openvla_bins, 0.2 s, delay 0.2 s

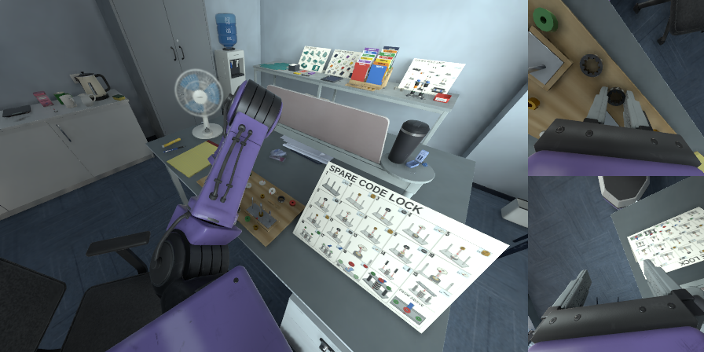R 433 118 118, 0 74 67, -56 -55 62, 94. L -154 102 793, 0 75 67, -99 -7 9, 30. Base. Head 56 42. Camera 628, 0 -74 -67

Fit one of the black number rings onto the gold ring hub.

128 128 128 128 128 128 255 129 107 109 128 128 128 0 128 128 128 128 128
